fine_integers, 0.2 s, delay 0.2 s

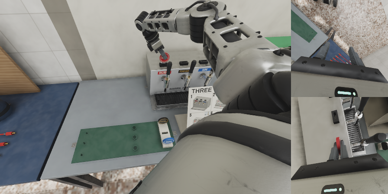R 481 -536 1024, -32 -47 -82, -82 57 0, 7. L 320 329 1159, 1 0 -100, 0 100 0, 61. Base. Head -42 47. Camera 99 -53 1341, 51 -45 -73, -66 -75 0
48117,-53608,102419,11978,-22867,3726,728,32007,32949,115875,51,31359,-14,6093,0,0,0,-7261,8213

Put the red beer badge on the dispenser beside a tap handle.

48100,-53617,101484,11989,-22888,3713,17,32013,32950,115882,51,31357,-15,6093,-5,2,2,-7234,8213
